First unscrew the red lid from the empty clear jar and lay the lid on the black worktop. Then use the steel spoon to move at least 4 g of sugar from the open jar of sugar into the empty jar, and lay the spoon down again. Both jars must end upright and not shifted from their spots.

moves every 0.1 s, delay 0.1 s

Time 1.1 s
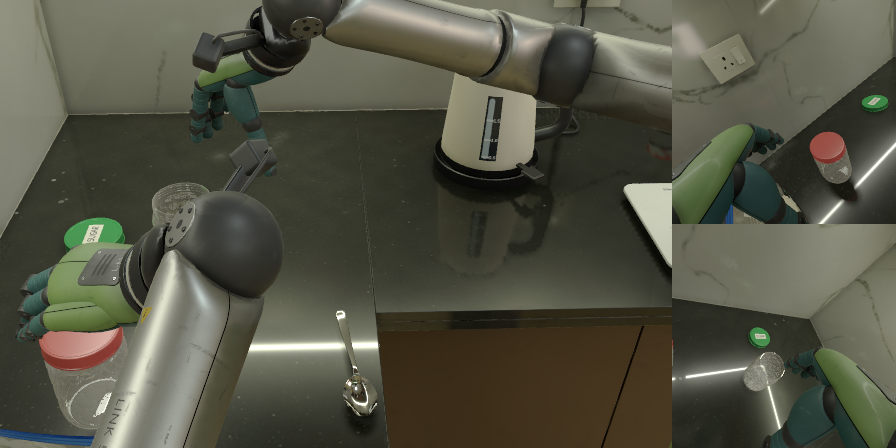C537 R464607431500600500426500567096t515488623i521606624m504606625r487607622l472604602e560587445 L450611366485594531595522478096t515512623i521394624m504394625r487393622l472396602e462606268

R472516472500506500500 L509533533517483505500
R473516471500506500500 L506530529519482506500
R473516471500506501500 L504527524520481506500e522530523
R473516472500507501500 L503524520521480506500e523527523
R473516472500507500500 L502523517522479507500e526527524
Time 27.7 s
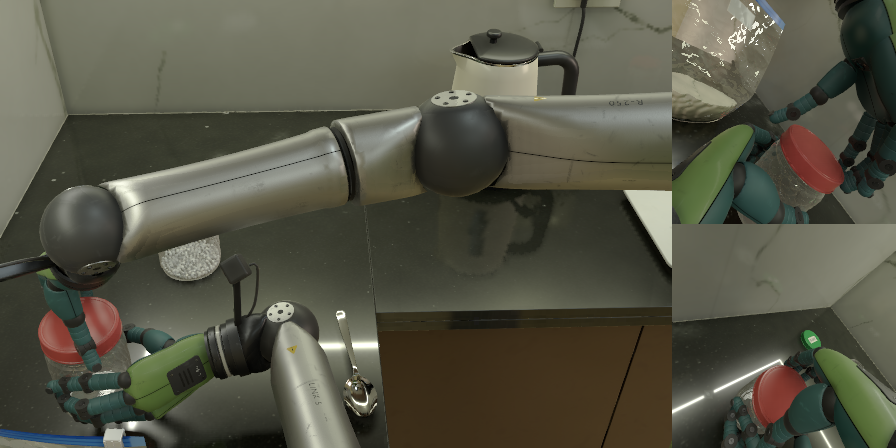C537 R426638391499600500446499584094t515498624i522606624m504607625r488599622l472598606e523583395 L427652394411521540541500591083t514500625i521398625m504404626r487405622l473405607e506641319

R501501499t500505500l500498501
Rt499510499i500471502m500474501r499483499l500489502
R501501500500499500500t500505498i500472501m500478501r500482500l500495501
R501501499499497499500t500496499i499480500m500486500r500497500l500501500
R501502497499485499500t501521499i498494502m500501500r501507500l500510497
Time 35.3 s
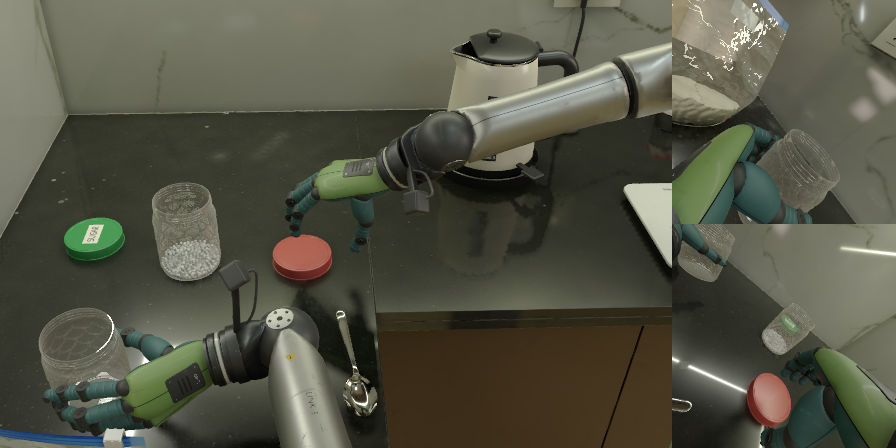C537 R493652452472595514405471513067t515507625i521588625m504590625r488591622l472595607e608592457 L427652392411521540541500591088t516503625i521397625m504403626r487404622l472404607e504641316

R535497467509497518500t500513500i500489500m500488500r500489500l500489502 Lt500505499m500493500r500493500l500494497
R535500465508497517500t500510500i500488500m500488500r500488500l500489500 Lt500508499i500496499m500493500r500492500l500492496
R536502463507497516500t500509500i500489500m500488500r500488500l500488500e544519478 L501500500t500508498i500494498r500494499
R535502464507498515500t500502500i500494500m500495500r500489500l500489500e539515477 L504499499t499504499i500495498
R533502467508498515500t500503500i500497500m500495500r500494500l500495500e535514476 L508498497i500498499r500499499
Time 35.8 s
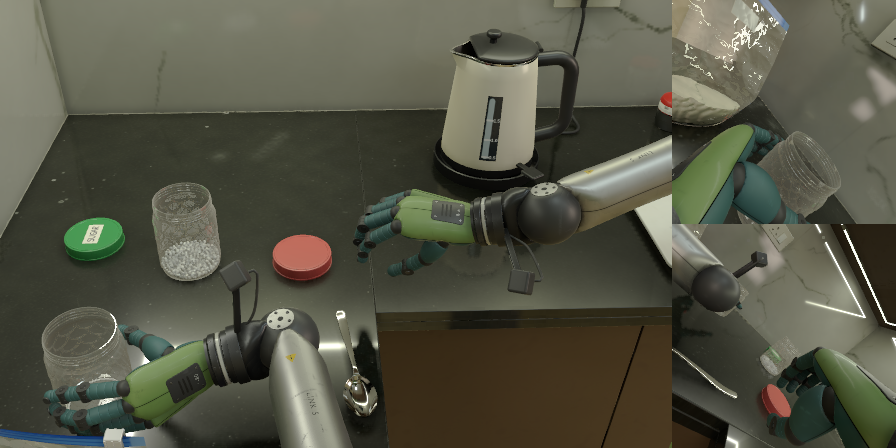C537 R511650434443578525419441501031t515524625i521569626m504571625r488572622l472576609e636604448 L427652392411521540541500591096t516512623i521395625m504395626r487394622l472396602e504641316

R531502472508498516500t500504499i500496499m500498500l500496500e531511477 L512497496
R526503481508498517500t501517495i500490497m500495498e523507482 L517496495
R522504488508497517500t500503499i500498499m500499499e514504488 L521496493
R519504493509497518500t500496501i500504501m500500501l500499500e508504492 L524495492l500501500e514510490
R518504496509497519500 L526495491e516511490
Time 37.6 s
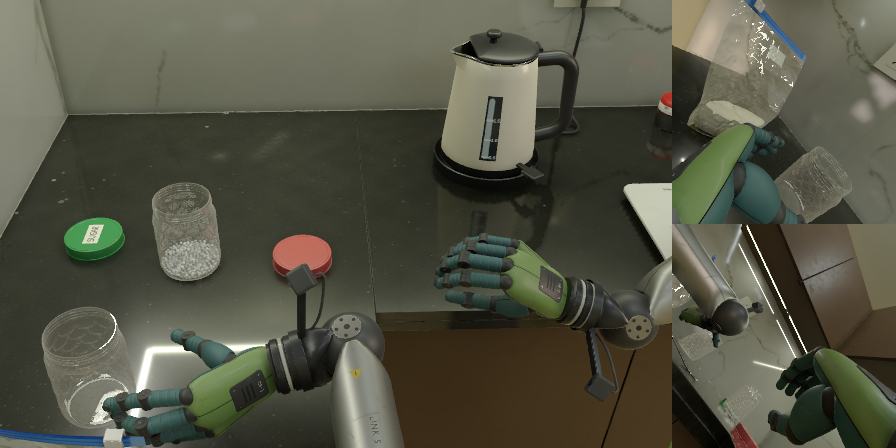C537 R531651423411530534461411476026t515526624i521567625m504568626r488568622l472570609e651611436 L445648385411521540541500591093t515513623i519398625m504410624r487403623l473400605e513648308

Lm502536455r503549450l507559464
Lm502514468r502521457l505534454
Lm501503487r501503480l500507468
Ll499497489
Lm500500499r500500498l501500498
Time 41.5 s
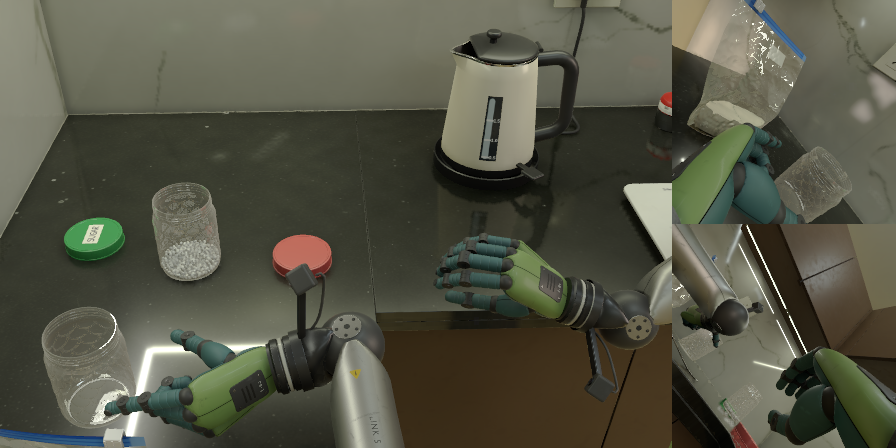C537 R531651423411531534460411476026t515526624i521567625m504568626r488568622l472570609e651611436 L445648385411521540541500591071t515512623i515396624m506456574r490460566l479461560e513648308

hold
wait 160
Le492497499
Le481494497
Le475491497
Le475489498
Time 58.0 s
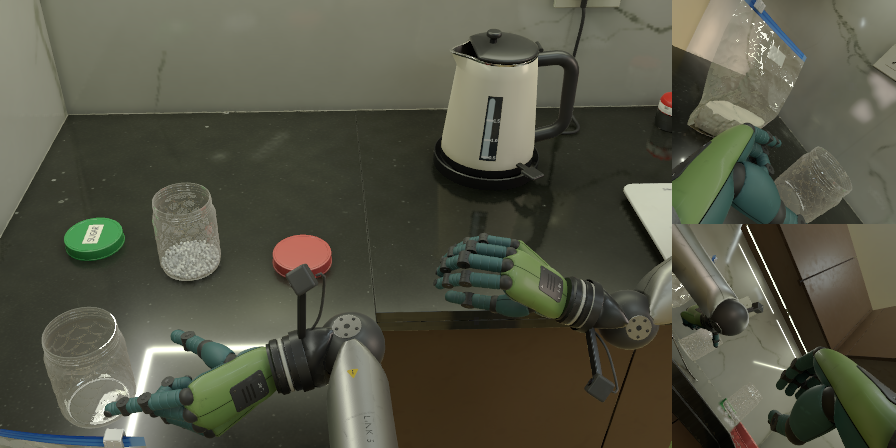C537 R531651423411531534460411476026t515526624i521567625m504568626r488568622l472570609e651611436 L445648385411521540541500591071t515512623i515396624m506456574r490460566l479461560e509647308

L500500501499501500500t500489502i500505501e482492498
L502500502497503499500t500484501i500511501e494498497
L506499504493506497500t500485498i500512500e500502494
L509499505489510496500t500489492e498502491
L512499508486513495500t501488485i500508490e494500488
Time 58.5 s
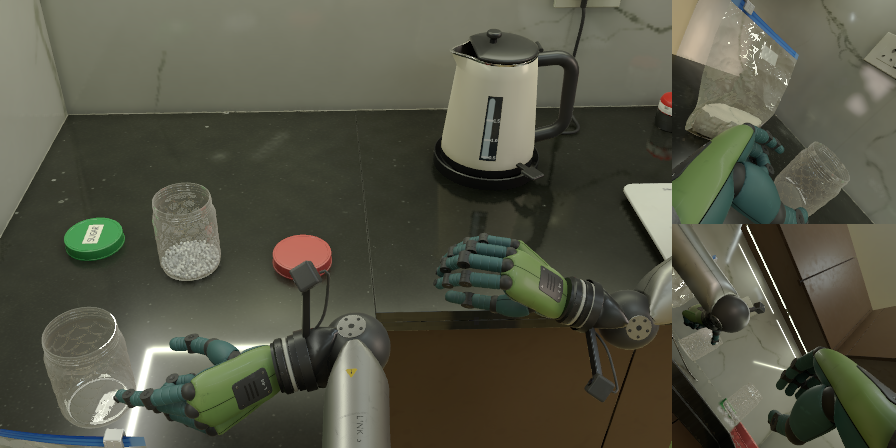C537 R531651423411531534460411476026t515526624i521567625m504568626r488568622l472570609e651611436 L447648387414526544547506588048t515496623i515409625m506456574r490460566l479461560e502644306

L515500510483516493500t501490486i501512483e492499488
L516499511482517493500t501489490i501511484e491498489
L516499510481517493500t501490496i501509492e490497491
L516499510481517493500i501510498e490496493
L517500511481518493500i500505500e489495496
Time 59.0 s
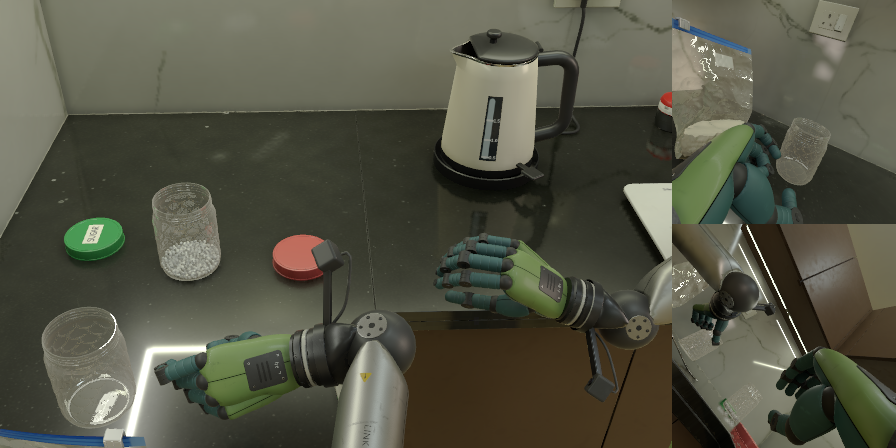C537 R531651423411530534461411476026t515526624i521567625m504568626r488568622l472570609e651611436 L456649393435553554573523565022t517478607i516426608m506456574r490460566l479461560e498644300

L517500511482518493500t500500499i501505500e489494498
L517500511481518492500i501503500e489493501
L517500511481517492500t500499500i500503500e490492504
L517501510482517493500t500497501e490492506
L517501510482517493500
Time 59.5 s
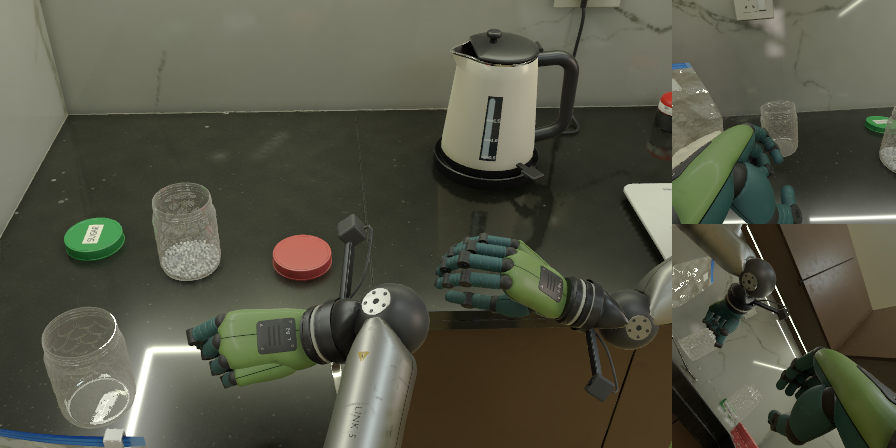C537 R531651423411531534460411476026t515526624i521567625m504568626r488568622l472570609e651611436 L466650398461579548592528527016t517476606i517433608m506456574r490460566l479461560e492640300

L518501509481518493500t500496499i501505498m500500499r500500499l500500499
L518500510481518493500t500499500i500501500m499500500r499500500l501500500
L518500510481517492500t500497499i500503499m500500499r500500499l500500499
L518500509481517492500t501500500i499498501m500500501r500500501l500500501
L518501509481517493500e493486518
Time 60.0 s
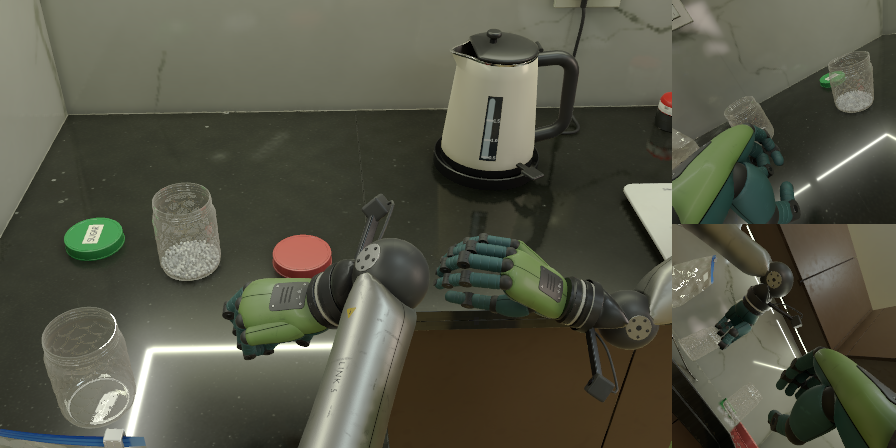C537 R531651423411531534460411476026t515526624i521567625m504568626r488568622l472570609e651611436 L477651403486596526598518487011t517472606i518436607m506456574r490460565l479461559e488635306

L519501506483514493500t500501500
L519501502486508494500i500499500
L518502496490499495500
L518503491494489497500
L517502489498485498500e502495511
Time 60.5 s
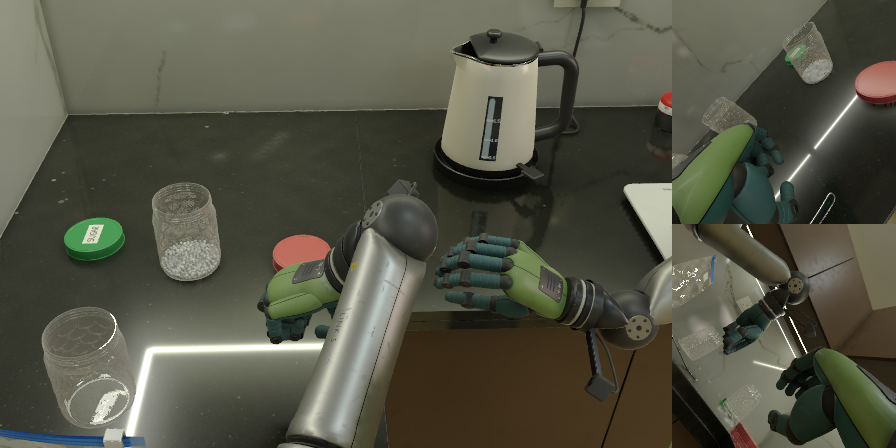C537 R531651423411531534460411476026t515526624i521567625m504568626r488568622l472570609e651611436 L488653403499600502596501472012t517472606i517433608m506456575r490460566l479461560e488631316

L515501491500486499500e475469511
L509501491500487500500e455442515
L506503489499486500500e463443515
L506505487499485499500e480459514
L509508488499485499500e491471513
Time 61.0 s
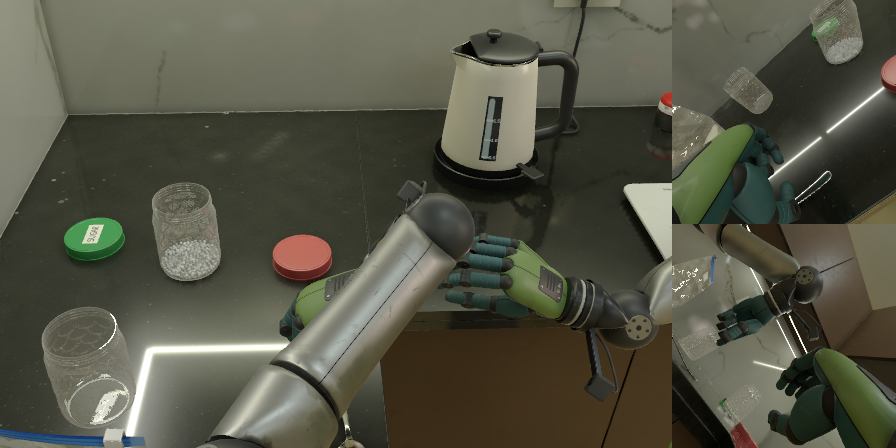C537 R531651423411531534460411476026t515526624i521567625m504568626r488568622l472570609e651611436 L494654397499600501600501498012t517473606i517433608m506456575r490460566l479461560e477614322

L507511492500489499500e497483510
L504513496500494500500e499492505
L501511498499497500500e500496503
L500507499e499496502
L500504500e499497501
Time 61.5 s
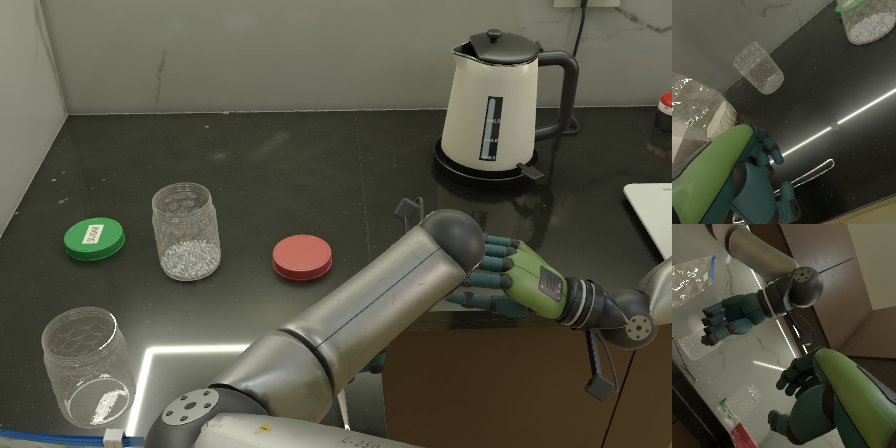C537 R531651423411531534460411476026t515526624i521567625m504568626r488568622l472570609e651611436 L497660394499600500599501513012t517473606i517433608m506456575r490460566l479461560e475605327

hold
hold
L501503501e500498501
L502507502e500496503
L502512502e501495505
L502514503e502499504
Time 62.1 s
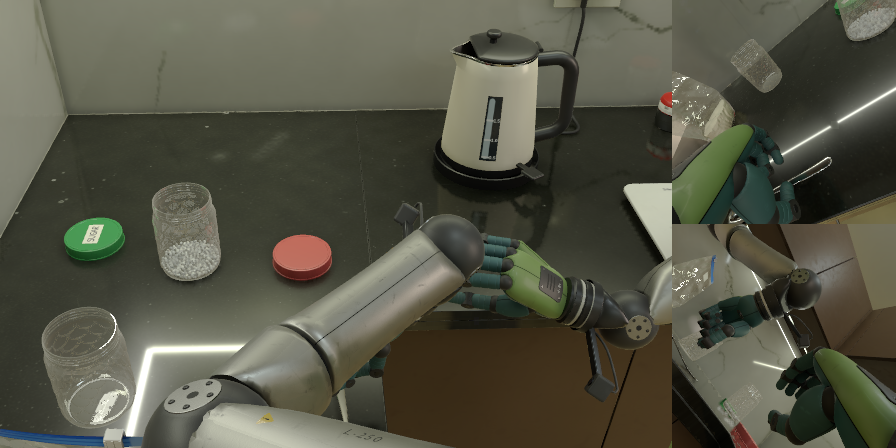C537 R531651423411531534460411476026t515526624i521567625m504568626r488568622l472570609e651611436 L497662394500600500599500512012t517473606i517433608m506456575r490460566l479461560e475604328

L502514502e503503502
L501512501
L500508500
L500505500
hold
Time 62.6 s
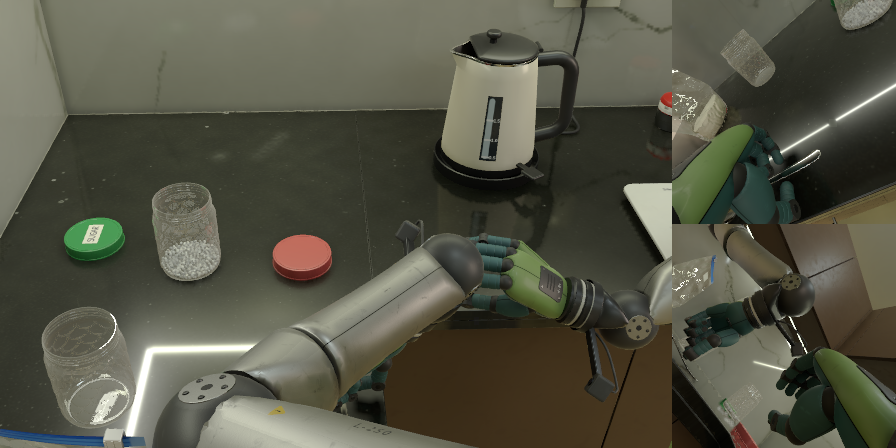C537 R531651423411531534460411476026t515526624i521567625m504568626r488568622l472570609e651611436 L498668395500600499599500512012t517473606i517433608m506456575r490460566l479461560e476605329

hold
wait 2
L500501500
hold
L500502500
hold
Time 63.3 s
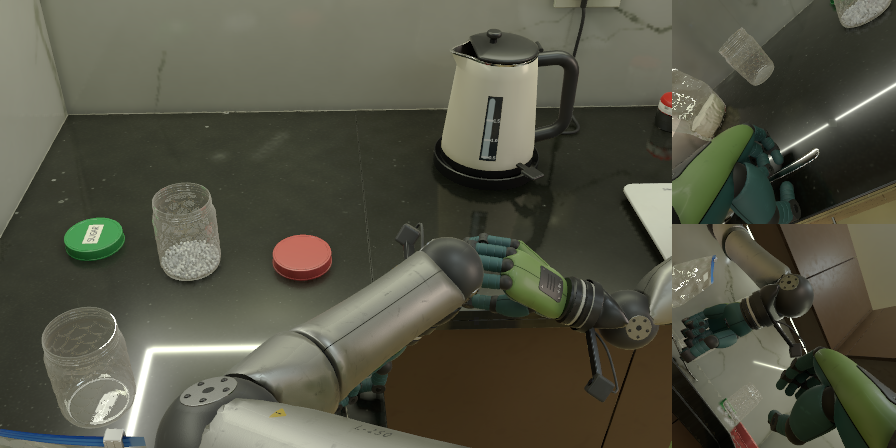C537 R531651423411531534460411476026t515526624i521567625m504568626r488568622l472570609e651611436 L498669395500600500599500512012t517473606i517433608m506456575r490460566l479461560e476605329

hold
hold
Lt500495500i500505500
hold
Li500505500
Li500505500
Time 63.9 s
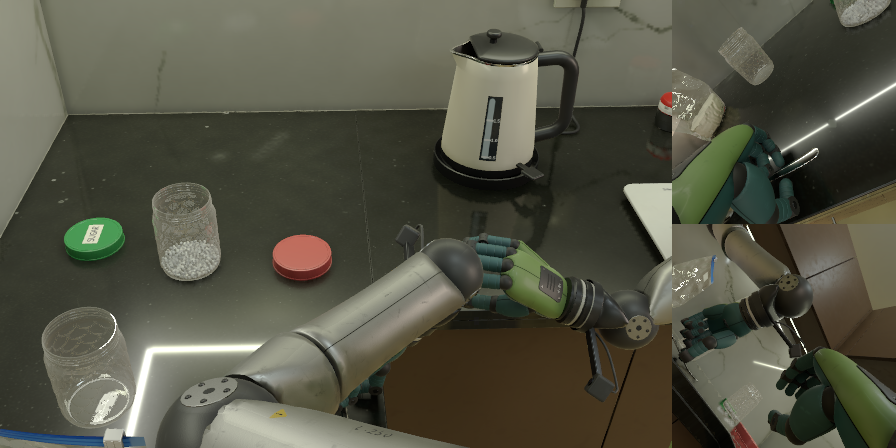C537 R531651423411531534460411476026t515526624i521567625m504568626r488568622l472570609e651611436 L498670395500600500599500512006t517468606i518437608m506456575r490460566l479461560e477605329

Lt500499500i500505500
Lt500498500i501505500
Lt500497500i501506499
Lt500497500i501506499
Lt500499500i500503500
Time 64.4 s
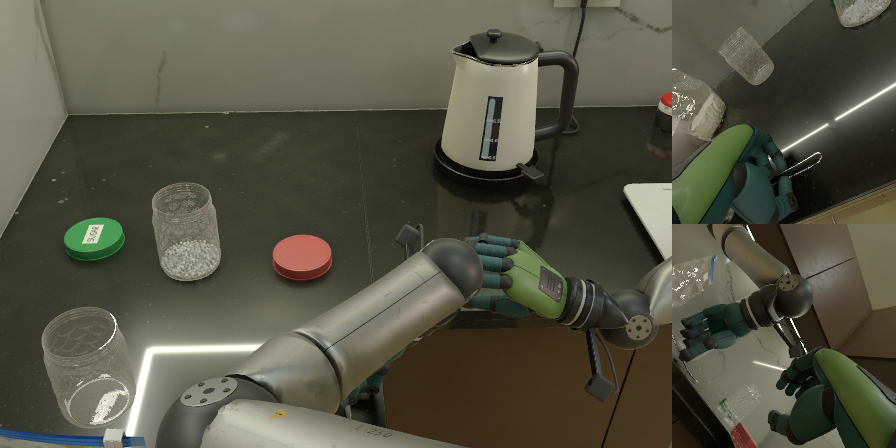C537 R531651423411531534460411476026t515526624i521567625m504568626r488568622l472570609e651611436 L498670395500600500599500512000t517466606i519444608m506456575r490460566l479461560e477605329

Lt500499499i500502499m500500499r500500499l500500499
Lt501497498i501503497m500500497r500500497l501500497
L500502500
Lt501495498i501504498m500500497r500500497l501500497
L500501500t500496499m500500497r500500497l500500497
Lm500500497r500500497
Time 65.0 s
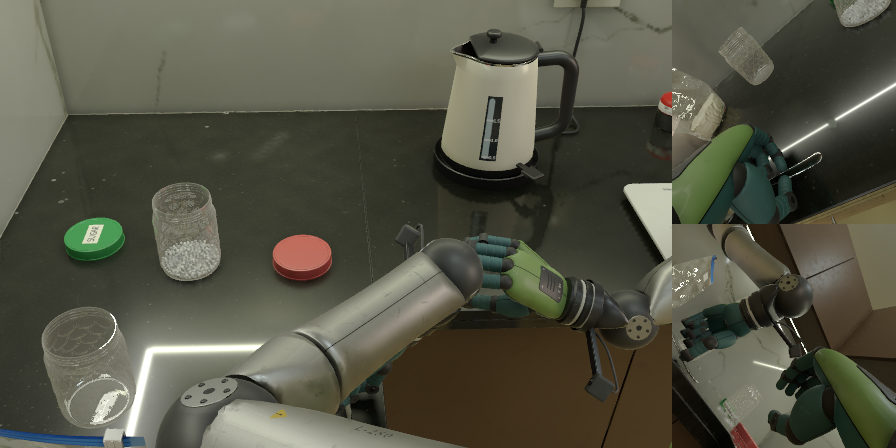C537 R531651423411530534460411476026t515526624i521567625m504568626r488568622l472570609e651611436 L498670395500600500599500512000t517465606i519445607m506456571r490460563l479461557e477605329

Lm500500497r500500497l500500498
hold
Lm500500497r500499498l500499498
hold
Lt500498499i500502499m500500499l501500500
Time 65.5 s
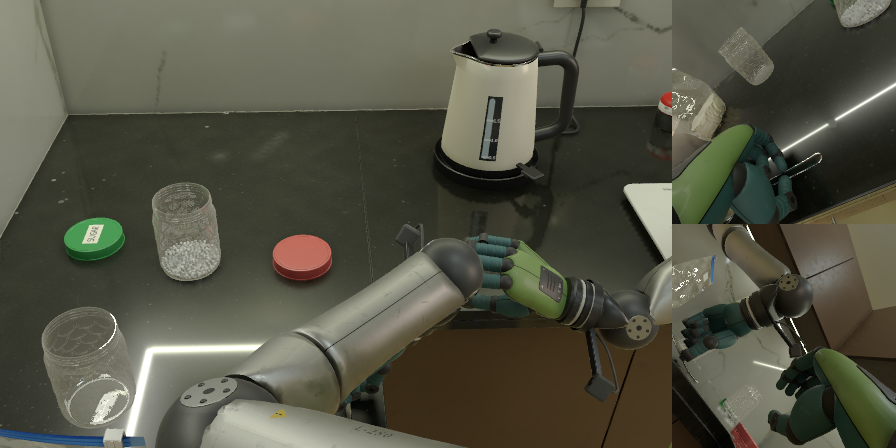C537 R531651423411530534460411476026t515526624i521567625m504568626r488568622l472570609e651611436 L498670395500600500599500512000t517465606i519445608m506456566r490460559l479460553e476605329

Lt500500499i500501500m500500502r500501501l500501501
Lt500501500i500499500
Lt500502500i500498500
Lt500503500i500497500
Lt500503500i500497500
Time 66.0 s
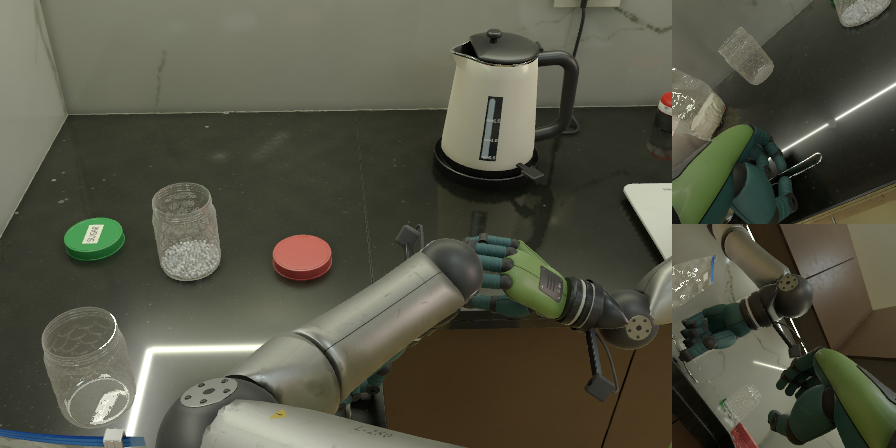C537 R531651423411531534460411476026t515526624i521567625m504568626r488568622l472570609e651611436 L498670395500600500599500512002t517467606i519444608m506456568r490461560l478461554e477605329

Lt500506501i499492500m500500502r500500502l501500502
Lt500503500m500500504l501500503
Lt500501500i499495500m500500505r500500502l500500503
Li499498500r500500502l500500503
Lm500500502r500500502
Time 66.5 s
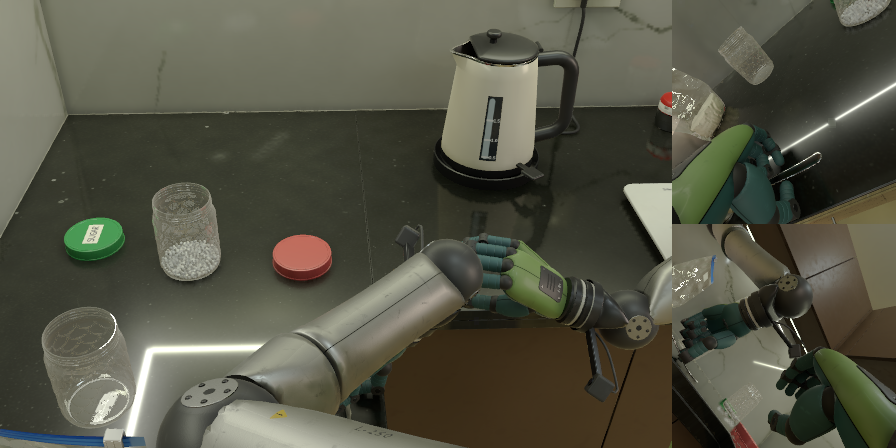C537 R531651423411531534460411476026t515526624i521567625m504568626r488568622l472570609e651611436 L498670395500600500599500512010t517472606i518435608m506456572r490461562l479461557e477605329

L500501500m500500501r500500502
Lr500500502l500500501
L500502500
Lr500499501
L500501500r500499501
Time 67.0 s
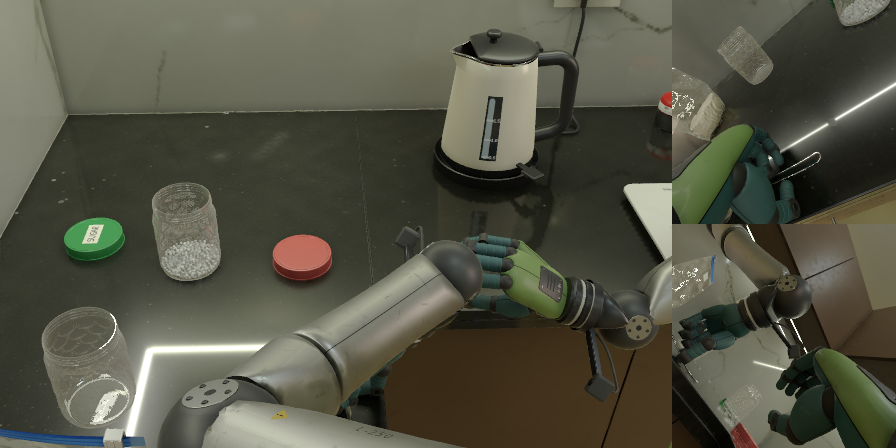C537 R531651423411531534460411476026t515526624i521567625m504568626r488568622l472570609e651611436 L498671395500600500599500512010t517471606i518435607m506456574r490461565l478461559e477606329

L500502500
hold
L501501500
Li500500501
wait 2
Lt500495501i500505501
Lt500495500
hold
Li500505500
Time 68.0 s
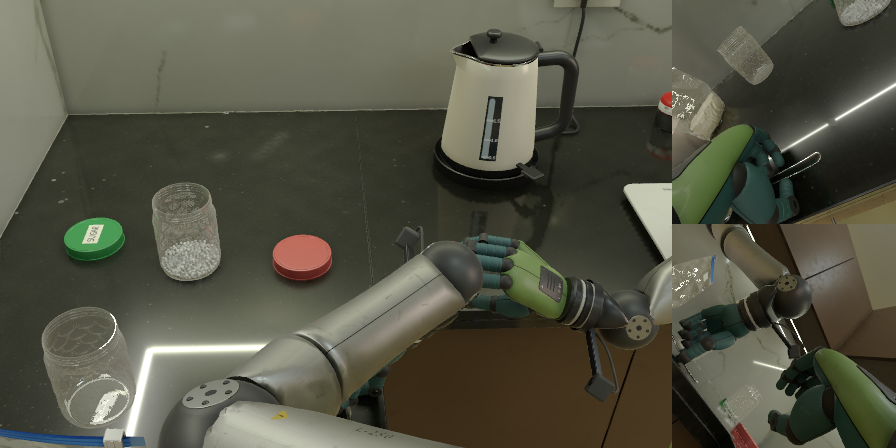C537 R531651423411530534460411476026t515526624i521567625m504568626r488568622l472570609e651611436 L498670395499600500599501513005t517468607i518438608m506456574r490460566l478461559e477606329

Lt500499500
L500501500t500499500i500505500
Lt500497500i500505500
Lt500501500i500501500
Lt500499499i500501499m500500499r500500499
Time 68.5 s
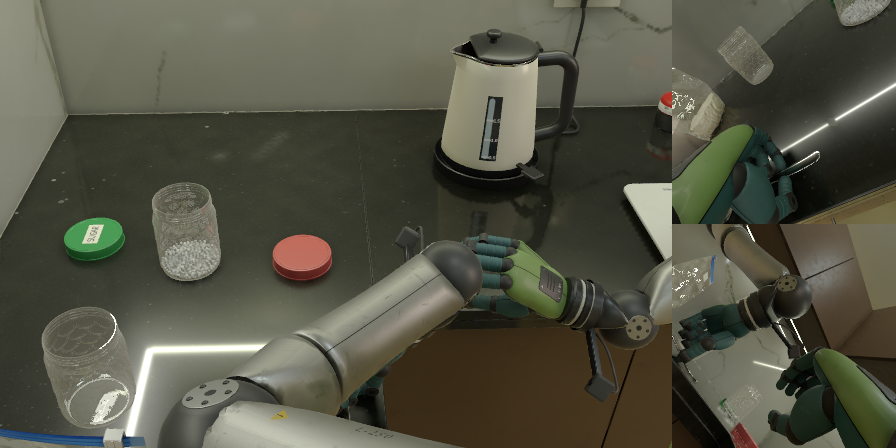C537 R531651423411531534460411476026t515526624i521567625m504568626r488568622l472570609e651611436 L498670395499600500599501513001t517466606i518443608m506456574r490460566l478461559e477606329

Lt501497498i501502498m500500497r500500497l501500497
hold
Lt501497499i501503499m500500497r500500497
Li500503499m500500497r500500497l500500498
Lm500500497l500500498
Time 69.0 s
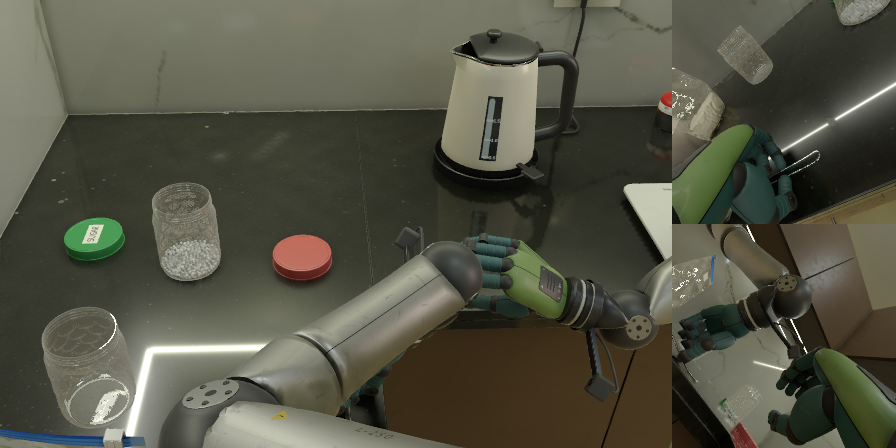C537 R531651423411531534460411476026t515526624i521567625m504568626r488568622l472570609e651611436 L498671395500600500599500512000t518465606i519443607m506456571r491460563l479461556e477606329

Lt500497499m500500497r500500497l500499498
L500500500501500500500m500500497l500499498
L500499499502500500500
L500497499504500500500m500499498r499499499l500499499
R499500499 L500494499507500501500
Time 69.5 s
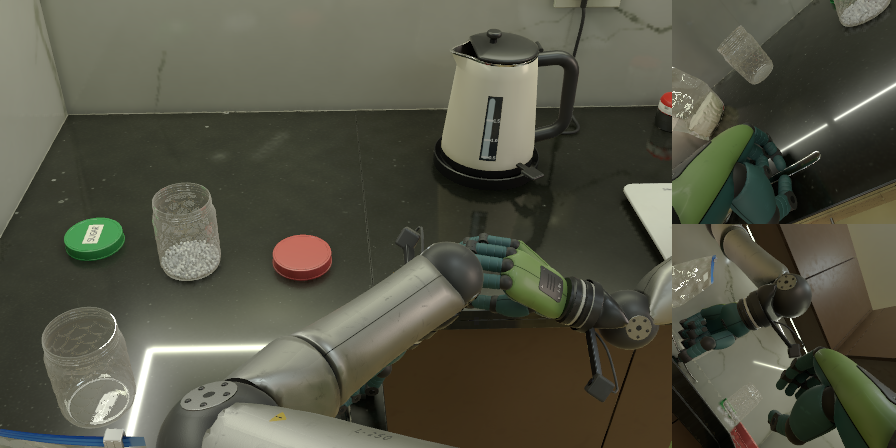C537 R531651423411531534460411476026t515526624i521567625m504568626r488568622l472570609e651611436 L498670395500600501599500512000t518465606i519444607m507456566r491460559l479460553e476606329

R496500496501498500500 L500491499509500501500i500503499l500499499
R491499492501495500500 L501490499511500501500t500497498r500499499
R485499486500492500500 L500489499512500501500
R480498480499489500500 L500489498512500502500t500496498r500499499
R476498476499487500500 L500489497512500502500
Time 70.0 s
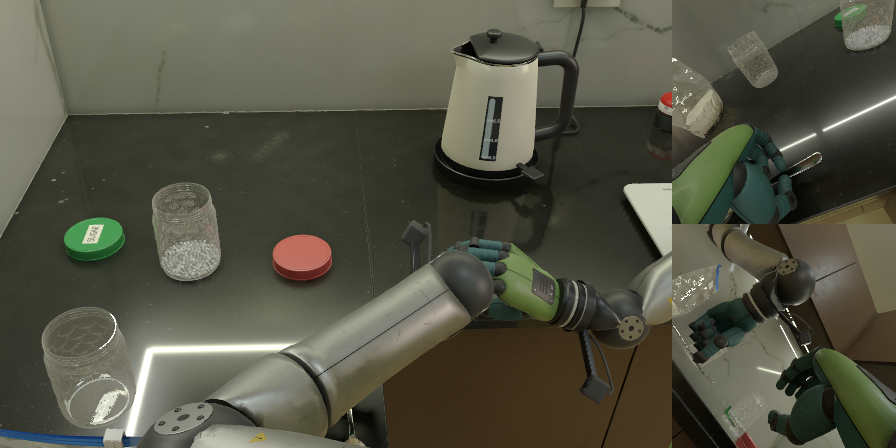C537 R527650419409530528462411473026t515526624i521567625m504568626r488568622l472570609e649613436 L498666395498598518599500512000t517465606i519444607m507455565r490459558l478459552e473606323

R474498474500486500500 L501489496512500501500
R474497474500486500500 L501490496512500501500e492498488
R475498476500486500500 L500490496512500502500
R477500479500488500500 L500490496511500502500
R480501485500491500500 L500492495510500501500
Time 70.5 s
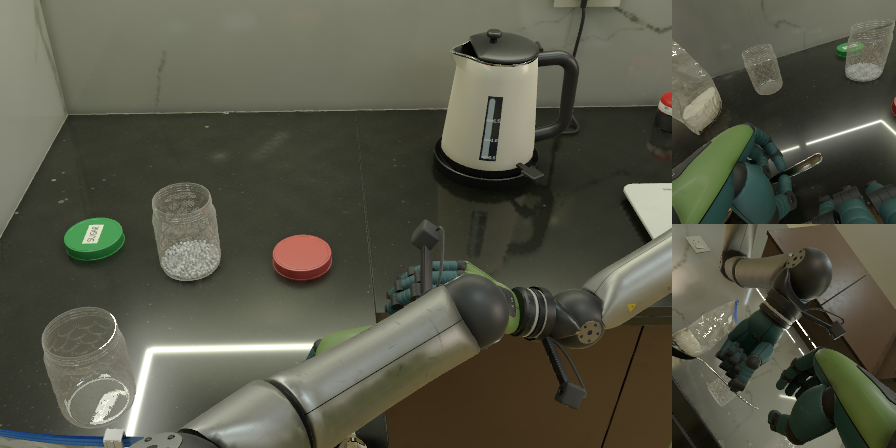C537 R513649405405530504470411465026t515526624i521567625m504568626r488568622l472570609e638619438 L498660394495591540599500512000t517464606i519444607m507455565r490458557l478459552e469605317

R485501491500495500500 L501494496507500501500
R490501496500498500500 L500496498505500501500
R495501499
hold
R500500500 L501500500
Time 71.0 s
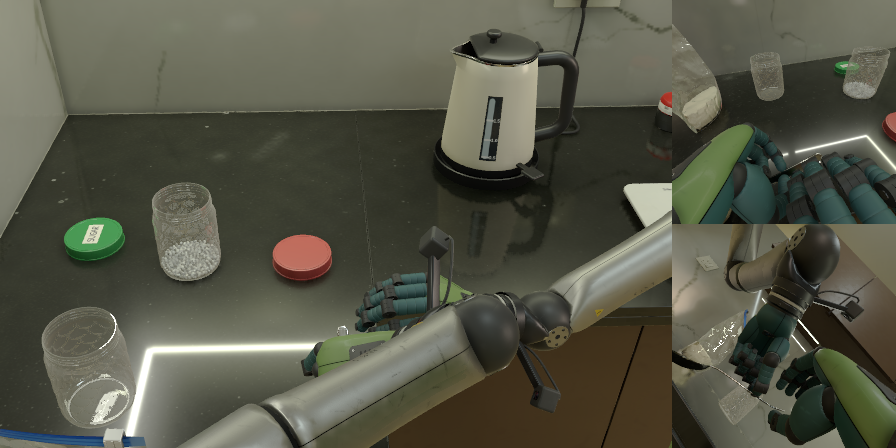C537 R506650399405530496474411462026t515526624i521567625m504568626r488568622l472570609e630622438 L498656393493586551599500513000t517464606i519444607m507455565r490458557l478459552e467606313

hold
hold
R498501500
R495503500
R490506500
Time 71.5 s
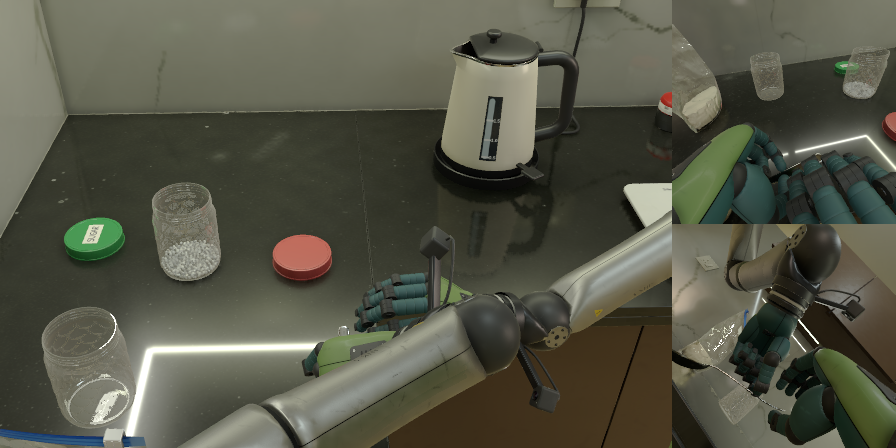C537 R505650399405530496474411462026t515526624i521567625m504568626r488568622l472570609e630623438 L498656393493586551599500513000t517464606i519444607m507455565r490458557l478459552e467606313

R487507501
R488506501
R491506500
R495504499
R498501500
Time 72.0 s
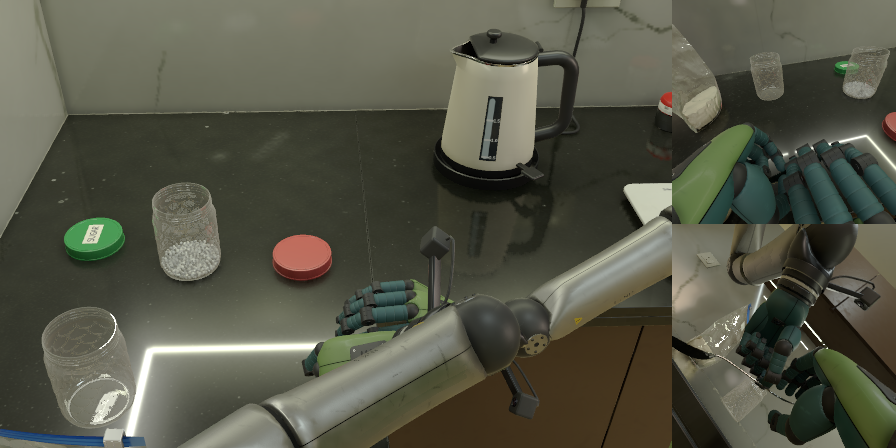C537 R500653400405530496474411462026t515526624i521567625m504568626r488568622l472570609e624626437 L498656393493586551599500513000t517464606i519444607m507455565r490458557l478459552e467606313

hold
Rt500502500i500497500m500496499r500496500l500497500
Rt500505500i500495500m500494499r500494500l500495500
Ri500495500m500495500r500494500l500495500
R499500500t500504500i500495500m500496500r500494500l500495500
